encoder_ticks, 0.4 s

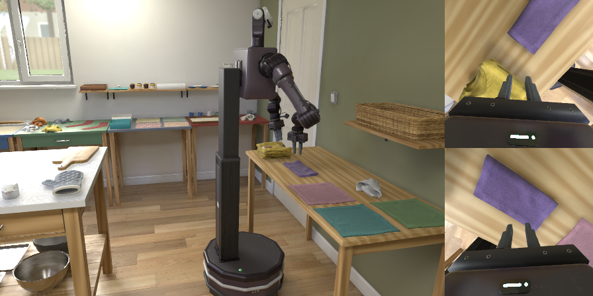R joints 26 30 -66 107 -83 -57 113, 299 -65 127, 7 4 -100, 59 -81 1, 25. L joints 62 64 -113 128 -37 -39 -104, 281 173 151, 17 -16 -97, -83 -55 -6, 26. Torso joints 931. Base. Camera -556 -1789 676, 22 94 -27, 97 -22 0
2348,2390,1299,3261,1098,1405,3331,25,2751,2779,757,3500,1632,1600,861,26,931,0,0,2048

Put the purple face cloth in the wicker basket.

2468,2341,1189,3199,1094,1479,3601,25,2772,2826,777,3525,1575,1611,953,26,931,0,0,2048
